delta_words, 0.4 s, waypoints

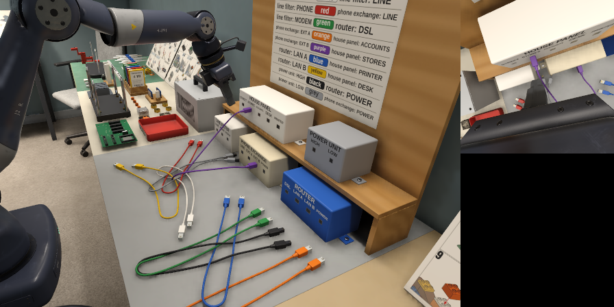R 2 301 876, 36 92 16, 41 0 -91, 0. Base. Camera 486, 0 48 88, 100 -1 0

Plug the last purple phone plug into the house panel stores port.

R left 10 down 83 near 2 tipaway 1 ccw 2 tipright 2 open 1 B500500500
